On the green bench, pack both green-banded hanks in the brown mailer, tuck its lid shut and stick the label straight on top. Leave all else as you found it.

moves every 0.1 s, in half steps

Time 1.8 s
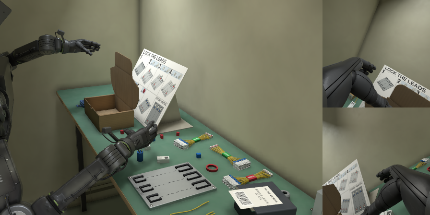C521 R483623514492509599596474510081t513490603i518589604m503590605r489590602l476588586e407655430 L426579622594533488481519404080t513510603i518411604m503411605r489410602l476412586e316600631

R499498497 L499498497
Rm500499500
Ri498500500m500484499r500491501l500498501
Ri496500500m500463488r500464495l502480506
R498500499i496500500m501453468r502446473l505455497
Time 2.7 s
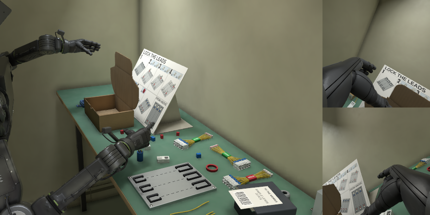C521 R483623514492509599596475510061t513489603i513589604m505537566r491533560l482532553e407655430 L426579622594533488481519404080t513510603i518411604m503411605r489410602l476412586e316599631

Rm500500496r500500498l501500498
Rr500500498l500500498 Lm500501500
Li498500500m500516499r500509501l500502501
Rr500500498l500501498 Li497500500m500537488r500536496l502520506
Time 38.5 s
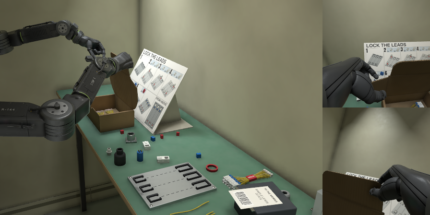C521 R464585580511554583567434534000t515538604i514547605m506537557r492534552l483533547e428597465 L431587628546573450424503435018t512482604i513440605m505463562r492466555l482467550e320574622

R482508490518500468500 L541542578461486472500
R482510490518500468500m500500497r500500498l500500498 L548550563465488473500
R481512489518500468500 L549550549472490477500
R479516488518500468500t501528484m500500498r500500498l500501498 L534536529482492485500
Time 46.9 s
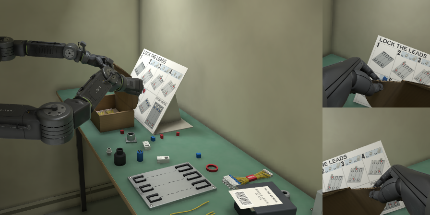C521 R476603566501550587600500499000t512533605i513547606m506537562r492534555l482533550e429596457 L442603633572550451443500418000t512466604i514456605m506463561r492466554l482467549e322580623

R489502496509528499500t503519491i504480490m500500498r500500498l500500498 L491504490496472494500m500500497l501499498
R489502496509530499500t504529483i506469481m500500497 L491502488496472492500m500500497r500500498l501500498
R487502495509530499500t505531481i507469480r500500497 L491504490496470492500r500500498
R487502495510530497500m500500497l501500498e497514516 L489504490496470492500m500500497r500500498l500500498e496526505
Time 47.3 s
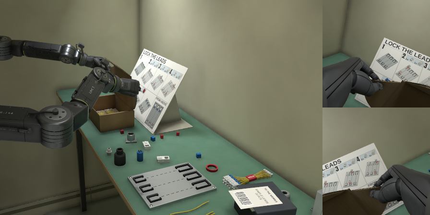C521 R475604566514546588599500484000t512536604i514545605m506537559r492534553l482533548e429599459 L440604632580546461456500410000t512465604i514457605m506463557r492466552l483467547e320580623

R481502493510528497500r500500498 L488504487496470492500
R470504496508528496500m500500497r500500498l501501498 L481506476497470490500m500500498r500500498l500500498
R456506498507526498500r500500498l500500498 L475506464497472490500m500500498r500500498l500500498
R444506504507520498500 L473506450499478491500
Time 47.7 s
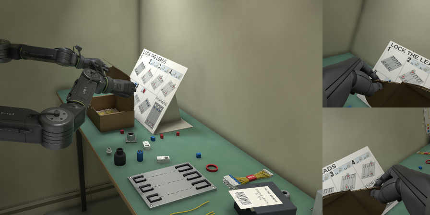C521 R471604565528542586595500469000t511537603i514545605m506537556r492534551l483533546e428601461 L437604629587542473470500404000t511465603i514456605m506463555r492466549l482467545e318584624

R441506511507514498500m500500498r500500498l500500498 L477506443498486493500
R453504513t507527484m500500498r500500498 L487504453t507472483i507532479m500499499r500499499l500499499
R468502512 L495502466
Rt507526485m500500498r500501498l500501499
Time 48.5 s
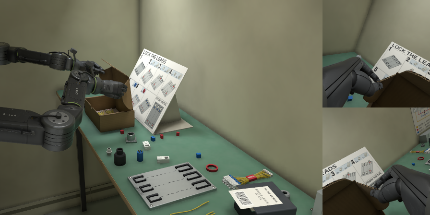C521 R464605566535539585593500462000t512536603i514546605m506537553r492535548l482534543e427604464 L434605623590539479477500403000t513465603i514456606m506462553r492465547l482465543e316586625

R488498515t505521489i505476487 L507498481t504478489i506526486r499499499
R482498528t504518492i504479490e497494527 L513498469t503481492i504522489
R477498536t503516493i503482492r500501500 L516500459t503483493i504519491
R477500536t502512495i503487494 L517500457t501487495i502514494
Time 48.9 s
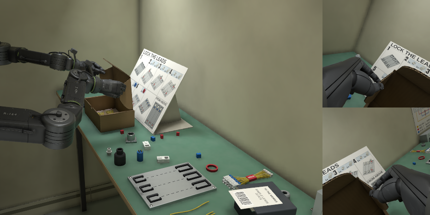C521 R462605569535539585593500462000t514535604i514546605m506538552r491535547l482535542e427604467 L435604620590539479477500403000t515467604i514455606m506462553r491464547l481465542e318586624

R490498518497496501500t500505498i501495498 L510498478501504503500t500495498i501505498e518490496
R505494498495492502500t497500499i499498499r500499500 L504496501501508504500t497500499i498502499e503488499
R516490484495486502500t496499499i498495498 L500492519502512507500t495500500i494502499
R519490475493484502500t497499500i500496499 L495490526502514507500t497501500i498501499
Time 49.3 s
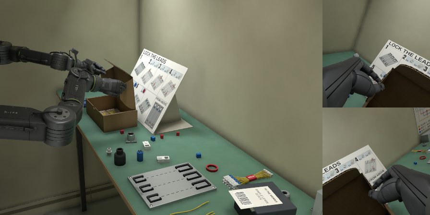C521 R463604570533541585593500464000t515533604i513551606m506538552r492535547l482535542e427603467 L436604619589541477475500403000t514468604i514452606m506462553r491464547l481465542e319585624

R517490474493482502500t498498500i500498499 L493490527504516508500t499502500i499500499
R513490475492480499500t499494500i500503499m500500502r500500501l500500501 L490490524504520506500t499505500i499495499m500500501r500500501l500500501
R506484470491472497500t499488500i499510499m500499504r500499503l500499503 L480484521509528505500t500510500i499488499m500499503r501502503l501502502
R502478465490466492500t499483501i499518499m500499507r500501504l501497504 L472478520511534504500t499515500i499481498m500500504r501502505l500501503
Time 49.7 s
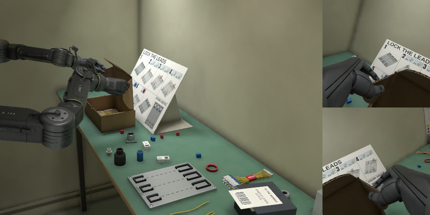C521 R465603567525544586596499472003t513530604i513552605m506538553r492535547l482535543e428601461 L436603623585544471467501406003t513471604i513450605m506462554r491464547l481465543e315583624

R508478458489460490500t500484501i500518499m500499503r500499505l500499503e505474430 L471478524516542503500t500515500i500483499m500501506r500501503l501502505
R516484459488456487500i500509500m499499506e503468429 L477484530516544503500t499510500i500491500m500502506r500499504
R530494462488456487500t500495500i500501501r500500502l500500501e501472437 L488492540516544503500i500498501r500500504l500500503
R537504466489458490500r500500502l500500501 L497498550516538501500t500502500m500500503l500500502
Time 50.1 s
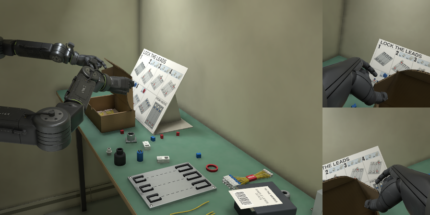C521 R466601561507550587600492496027t513513605i513569605m505536561r492534553l481534547e429597450 L431602627574550454444506417026t513487604i513432605m506464561r492465553l482467548e311579624

R543508475489460490500 L509500554517536500500r500501502
R548514485489458490500i500499500r500500502l500500501 L518506551519538500500r500500501
R551516494489460488500l501500501 L526514541517542500500l500500501
R545516503491464488500r500500501l501500501 L529516527513538498500
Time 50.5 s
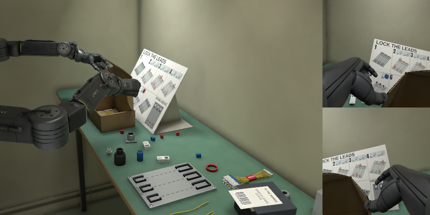C521 R472603558493555583598488517027t513512605i513567606m505536562r492534555l481533548e429593446 L433603635565555447431512428027t513488604i512433605m506463562r492466555l482467549e316583624

R535510508494474492500l500500501 L527514514510530497500
R521504505l500500501 L516508503507518498500
Rl500500501
hold
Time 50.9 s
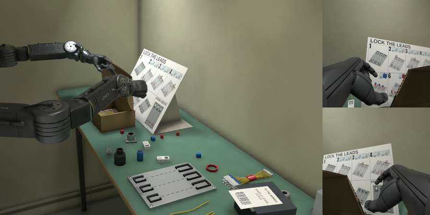C521 R477605559483558580594484531027t513512605i513567605m505536562r492534555l482533549e429591449 L436605637556558440421516441027t513488604i512433605m506463562r492466555l482467550e323589623

Rl500500501 L499498497
hold
hold
R499500508499490497500 L504500489502506501500
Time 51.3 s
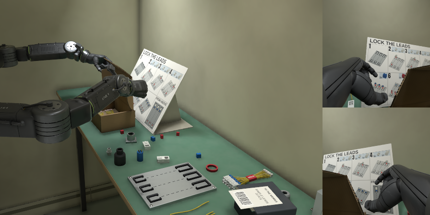C521 R477605559483558580594484531027t513512605i513567605m505536562r492534555l482533550e429591449 L437605637556558440421516441027t513488604i512433605m506463562r492466555l482467550e323589623

R500500517496482494500 L509500480506510500500
R501500528494474494500 L515500469508516501500
R498500535493470491500 L519500464510520501500e536498489
R493498540493468491500 L523498459512526502500e544496484
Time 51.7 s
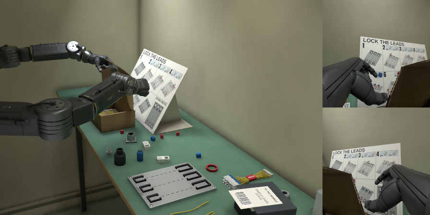C521 R477605564475561575588483544027t513512605i513567605m505536562r492534555l482533550e429592455 L439605633550561438416518449027t513488604i512433605m506463562r492466555l482467550e326589622

R486498542493466491500 L523498457512528502500
R476498538493466491500 L522498455514532503500
R470498536493466491500 L516496453512532502500
R460498537493466489500 L512496447514532503500
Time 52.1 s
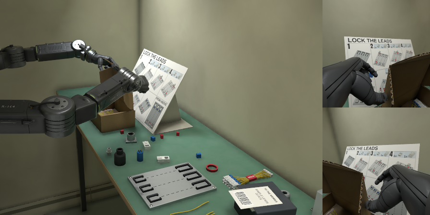C521 R474606570465566567578481560027t512512605i513567605m505536562r492534555l482533550e428594465 L442606627538566435408519465027t512488604i512433605m506463562r492466555l482467550e334589620

R454500535493468489500 L508498441513532500500t501501500
R449504525496476486500 L495504441514526496500
R448510509501484484500t502500500e502508488 L482510447514518490500
R447514494507492479500 L469514455513508486500t502500500
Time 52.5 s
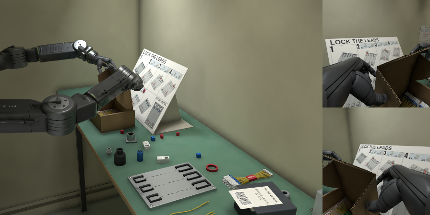C521 R467607574462570560568476570027t511512604i513567605m505536562r492534555l482533550e428595469 L441607619531570436405523479028t511489604i512433605m506463562r492466555l482467550e336589619

R449516482510496478500 L462516463513504481500t503500500
R454520480512498479500t503500500 L460520469512502479500
R460526480512498479500 L462524474512500479500e443524516
R466530482514498479500 L467528480512500479500t502499501e449524512
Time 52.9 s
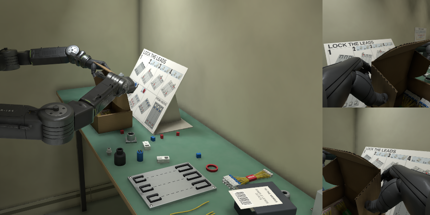C521 R460610571470571564563464569028t513512604i513567605m505536562r492534555l482533550e429597460 L436610614539571441408535482028t513489604i512433605m506463562r492466555l482467550e326593623

R469534481514500479500i500499500 L470532483512500479500e452524509
R472534482514500479500 L472534484510500478500e462534506
R472536482511500481500t500501500 L474536484512500479500i500502500e467540503
R476536485511498481500t500506500i501494500r500500499 L477536488512500479500t501499500e470544500
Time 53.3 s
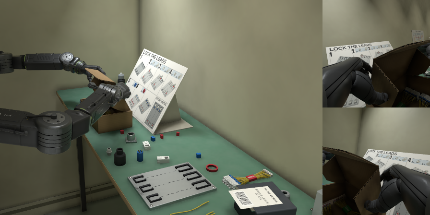C521 R457615568478569569559453566028t513512604i512568605m505536562r492534555l482533550e429600453 L432615612547569445413547485028t513489605i512432605m506463562r492466555l482467550e318597624

R479538486511498481500t500511499i501489499m500500497r500500497l501500498 L480540491512500479500e471544498
R483538488512500479500t500512498i501488498 L484538492512500479500i501503500
R487536489511500481500 L486536493509500480500t500499499
R488528492t501504499i500493499m501500497r500500498l500500498 L489524494t500494499i501506500m500500499l501500499
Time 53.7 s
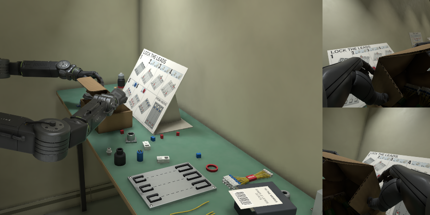C521 R455620567485567573552443563017t512520603i513564605m505536559r492534552l482533548e428604449 L429621612554567449419557488029t513490605i513434605m506463562r492466555l482467550e314603624

R494518494505500493500t501500500i500497500r500500498 Lt500489498i501510499m500500497r500500497l501500498
Rt501498501i499498500l500500498 Lt500488499i500510499
Rt502497501i500499500r500501499 L499502497t501491499m500500497l501500498
Ri499500500m500500501r500501500 Lt501495500i500506499m500500497r500500498l500500498
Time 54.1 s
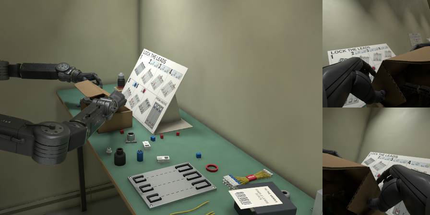C521 R454622566486566574551441562019t511518604i513563605m506536557r492534551l482533546e427606448 L429622611556566449420559488019t512482604i513438605m506463559r492466553l483467548e313606623

Rt502498500i500501500r500500501l500500501 Lt501498500i500503500r500500498l500500498
R499496497t501498500m499500502r500500502 Lt501500500i500502500m500500498
R509482486t501496500i500502500m499500502e498504493 Lt501501500i499501500m500501500l500499500
R522464474t501494501i500504501m500500503r500500502l501499502e498500487 Lm500500501r499500501
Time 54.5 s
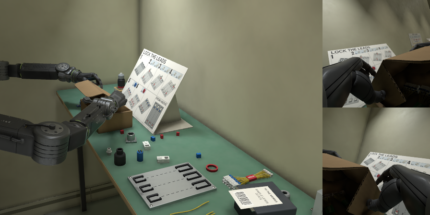C521 R455621566486566574551441562024t511515604i513565605m505536559r492534552l482533547e427606448 L429622611556566449420559488020t511482604i513437605m506463557r492466551l482467546e312606623

R524430468496502499500t502493501i500506501m500500504r500499503e504470482 Li500501500m500500502l500500502
R515398476492506497500t501494500i500505500l500499502e508442488 Lt501501501m500500502r500500502
R489376496486508497500r500500502e511418500 Li500501500m500500502r500500502
R461372520480512495500l500500501 Lm500500502l500500501
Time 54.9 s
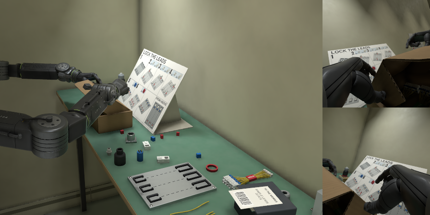C521 R457607563489570571552443564033t513508604i513571605m505536563r492534555l482532549e428599446 L429622611556566449420559488021t511484605i513436606m506463560r492466553l482467548e312606623

R434382545479514495500l500501501 Lr500500501
R414396563479516493500 Lr500500501
R401416578479516493500 Lt501501500
R394434586479516493500
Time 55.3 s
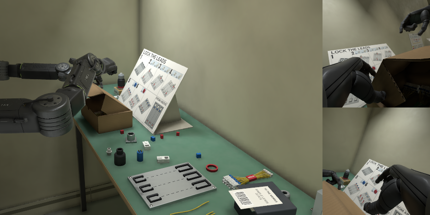C521 R446593571495577564555449566033t513508604i513571605m505536563r492534556l482533550e429588454 L429622611555566449420559488021t511484605i512436606m506463561r492466554l482467548e312606623

R387456592477516494500 Li500501500m500500501l501500501
R386476596475518493500e472438630
R387502598471518492500e458434638
R395528595468520489500e446438638
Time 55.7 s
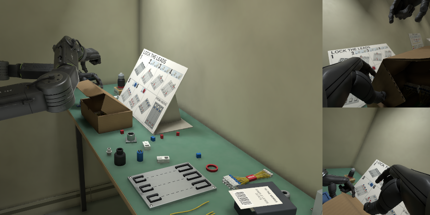C521 R427589588504586551560457567033t513508604i513571605m505536563r492534556l482533550e426579474 L429622612555566449420559488022t511484605i512436606m506463561r492466554l482467549e313606623

R417558581468520489500
R441580560470520489500
R467582535477516492500
R484570516
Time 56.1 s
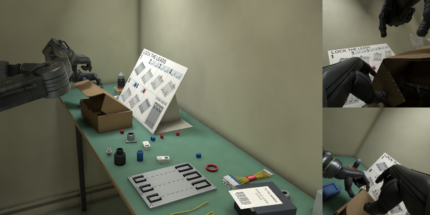C521 R418600597513592536565465567033t513508604i513571605m505536563r492534556l482533550e418575491 L429622612556566449420559488022t511484605i512436606m506463561r492466554l482467549e313606623

R494544504
R498524499498502499500
hold
hold
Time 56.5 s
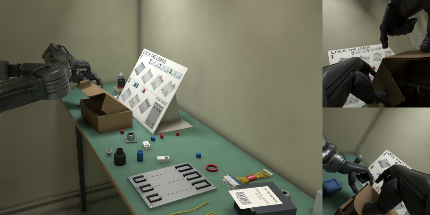C521 R418605598514593534566465567033t513508604i513571605m505536563r492534556l482533550e417577493 L429622612556566449420559488023t511485605i512435606m506463561r492466554l482467549e313606623

hold
hold
R499498497t500500501 L501492515502500501500
L505486535506500502500t501502500i500500499r500500501e514506496
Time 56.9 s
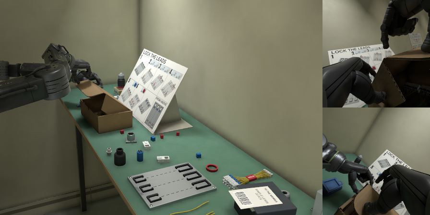C521 R418605598514593534566465567033t512508604i513571605m505536563r492534556l482533550e417577493 L429622613555566450420558489023t511485605i512436606m506463561r492466554l482467549e313606623

L514486551514500509500t501505500i500496500m500500501
L523494555523500519500t501506500i500493500l500500501
L537506547529500525500t501506500
L548518534534500529500
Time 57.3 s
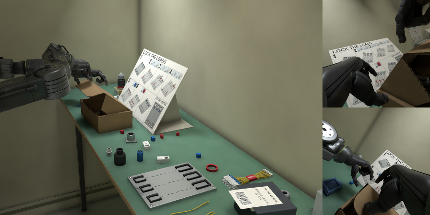C521 R418605598514593534566465567033t512508605i513571605m505536563r492534556l482533550e417577493 L433622621549576457415552495032t512491605i512430605m506463562r492466555l482467550e318604623

L549534517535498527500
L544548501534498524500
Rt501500499 L527556488526498517500
R499502497 L515554482
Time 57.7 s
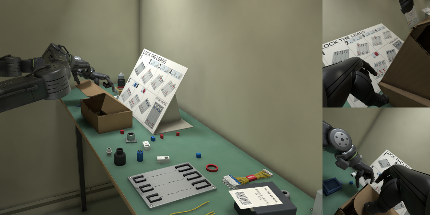C521 R418605598514593534566466567033t513508605i513571605m505536563r492534556l482533550e417577493 L439630622538587470409541502033t513492605i512430605m506463562r492466555l482467550e328600621

R501518498501500498500 L504546482
R503536499504498495500t500499500 L500540481503500503500
R510548501509498493500 L499528485
R520550505512498489500e508534496 L500516489
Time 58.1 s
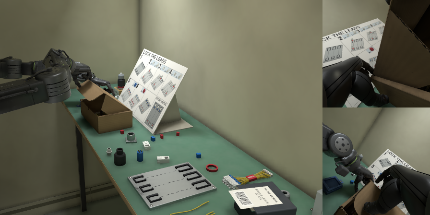C521 R419610598516592536564462567033t513508604i513571605m505536563r492534556l482533550e418580493 L439636620537589472408539503033t513492605i512429605m506463562r492466555l482467550e329602621

R525544509512500489500
R528534512510500491500
R524526510503500499500
R518518508494500506500t498501500
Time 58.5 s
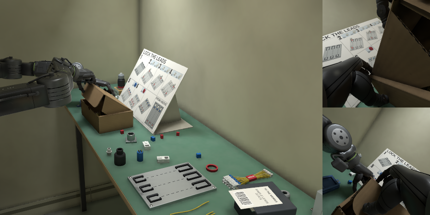C521 R422614600519590540563457565035t514506604i513571605m505536562r492534556l482533550e419584493 L439637620537589472408539503034t513492605i512428605m506463562r492466555l482467550e329602621

R515514505488500511500t498502500
R513512506485500514500t498504500 Li502504500
R514514507484500516500t498505500
R514512507484500516500t497507500 Li502506500
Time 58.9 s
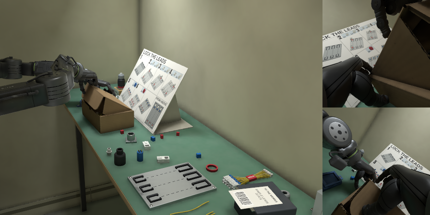C521 R424616601513593533565466568038t514502604i513571605m505536560r492534556l482533550e417584495 L439637620537589472408539503035t513492605i512426605m506463562r492466555l482467550e329603620

R513512506484500516500t497509500 Li502507501
R509508503487500514500t497511500m500501503 Li502507501
R506506502490500511500t497512500 Li502508501
Rt497512500 Li502508500
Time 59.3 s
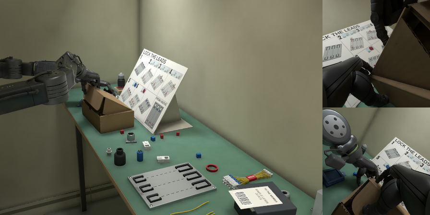C521 R425618602505597525568478570038t513503604i513571605m505537563r492534556l482533550e415584498 L439637620537589472408539503035t513493605i512427605m506463562r492466555l482467550e329602621

Rt499507500i500495500m500499500 Li502509500
Rt500510500i501490500m500499498r500500498l500500499
Rt500509500m500500497l500500498 Li502509500
Rt500510500i500493500m500500497r500500497 Li502509500
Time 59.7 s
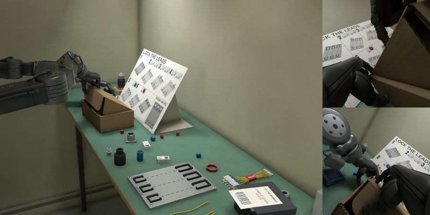C521 R426618602504597525568479570037t513503604i513569605m505537560r492534554l482533549e415584498 L439637620537589472408539503034t513493605i512428605m506463562r492466555l482467550e329602620

Rm500500497l501500498
Rt500511500i500494500m500500497r500500498l501500498 Li502509500
R503502497501498498500r500500498
R504506495503496497500t500510500m500500498l500500498
R502512494506498494500m500500498r500501498e506504487 Li502509500
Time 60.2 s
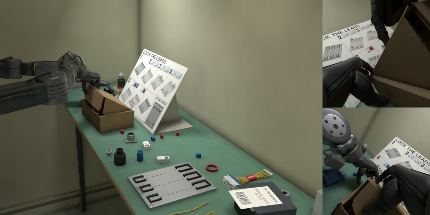C521 R426618602505597526567478571037t513503604i513568605m505537557r492534551l482533546e415584498 L439637620537589472408539503034t513492605i513428605m506463562r492466555l482467550e329602621

R499516491510498491500l500501499
R496518492510500489500t499509500i500495500l500501499 Li502510500
R494518492510500489500t499507500i500497500r499501499
R494520492510500489500t499506500i500498500
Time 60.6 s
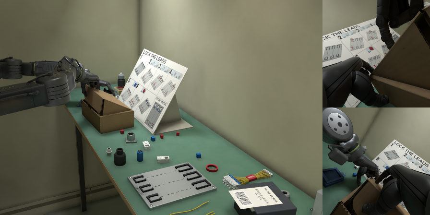C521 R425620601510595531565470570036t514504604i513568605m505537556r492535550l482534545e417585496 L439637620537589472408539503034t513492605i513429605m506463562r492466555l482467550e329603621

R493520489512500489500t499504500i500499500r499500500
R491522488512500489500t500501500i500499500r501500500
R491520490510500491500t500499500i499500500
R493516491506500496500t500499500i500501500r501500500
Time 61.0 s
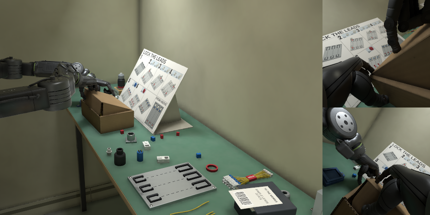C521 R424623600515592537563462568039t515502604i513569605m505537556r492535549l482534545e418588494 L439637620537589472408539503033t513492605i513430606m506463562r492466555l482467550e329603621

R496510492500500500500t499499500i500501500
R498504493496500505500t499499500i500502500 Li501508499
R498502495494500506500t499495500i500508500m500500501r500499501l500500501
R498500495491500507500t499489499i500515499m500500504r499500502
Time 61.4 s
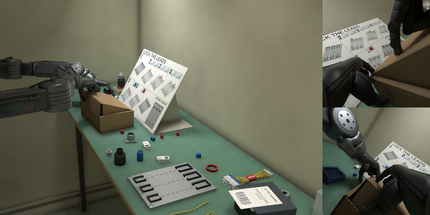C521 R424624600515592537563462568042t515500604i513573605m505537556r492535550l482534545e419588493 L439637620537589472408539503032t513492605i513432605m506463562r492466555l482467550e329603621

R498500495491500507500t498489498i500514499m500500505r499500503 Li501504500
R498498495491500507500t499494499i500507499m500500505r499500503l500500501 Li500501500
R498498495493500508500t499501501i499500501m500499504r500500503l500500501
R498500495493500508500t500504502m500500505l500500501 Li499500500
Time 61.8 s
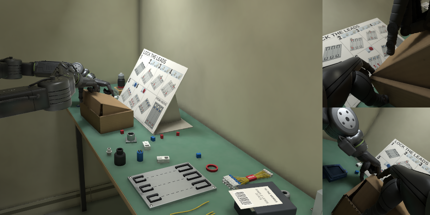C521 R423624599511594532565469570059t513490603i513586604m505537560r491534553l482534546e418587494 L439637620537589472408539503031t513492605i514434605m506463562r492466555l482467550e329603621

R496500494493500508500l500500501 Li500499500
R494504492494500506500t500503501m500501504r500500501l500500501 Li500498501
R493508491494500506500l500500501
R491516488r500499501l500500501 Li500497500
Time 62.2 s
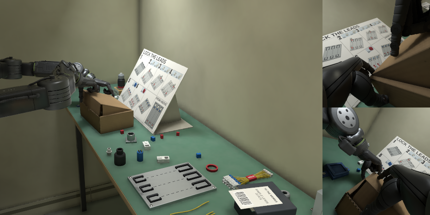C521 R422625598507596528566474571055t513494605i512585605m505537563r492535555l482534548e418587494 L439637620537589472408539503032t513492605i513432606m506463562r492466555l482467550e329603621

R488526487l500500501e501504496
R488534487503500499500l501499502e504514495 Li499498500e503496499
R488540487504500495500i501498501
R491542490506500494500 Lm499500500
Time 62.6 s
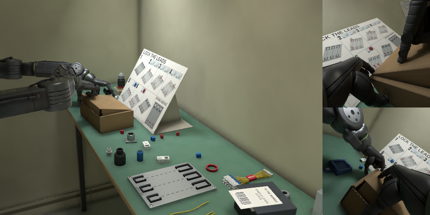C521 R421628597507596528566475571056t513494605i512588604m505537565r492534555l482533549e419588493 L439637620537589472408539503033t513492605i513430606m506463562r492466555l482467550e329602621

R493540491i500494502m500499498
R496530494503500497500i500493502
Ri500492502
R497508497m500500499 Lm501500500
